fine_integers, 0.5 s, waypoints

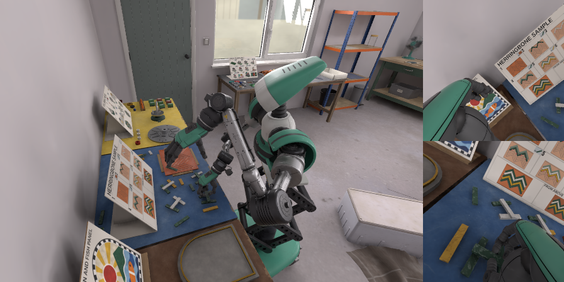R 374 131 16, -5 20 -98, 96 28 1, 3, tips 18 33 107, 18 58 108, 6 44 64, -10 41 58, -21 41 52. L 445 318 404, 0 0 -100, -98 -19 0, 96, tips 15 12 123, 21 -106 124, 4 -106 125, -13 -107 122, -28 -104 102. Base. Camera 383 881 837, -2 -84 -55, -100 1 3
37368,13134,1592,-17886,-23741,-1934,311,1791,3292,10656,1821,5848,10819,648,4358,6423,-964,4119,5764,-2143,4076,5240,44507,31847,40365,24247,-19941,-1,9600,1506,1202,12308,2108,-10567,12423,399,-10620,12530,-1252,-10690,12154,-2813,-10440,10220,0,0,0

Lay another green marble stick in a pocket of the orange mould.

43118,5519,4702,-15195,-25277,-2271,0,1782,3842,10338,1928,5217,10498,648,4457,6273,-1012,4247,5558,-2127,4126,5130,44504,31832,40371,24228,-19972,-104,9600,1506,1202,12308,2108,-10567,12423,399,-10620,12530,-1252,-10690,12154,-2813,-10439,10220,-7,12,-9
